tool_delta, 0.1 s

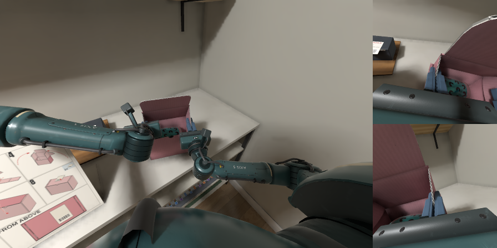R 13 342 408, -19 -12 97, 98 4 20, 3. L -162 324 367, -24 44 86, 96 -2 28, 3. Base. Head -15 41. Camera 1320, 0 66 75, 100 0 0

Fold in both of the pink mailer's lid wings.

R496502500499499499501 L500501500499499500525 B500500500
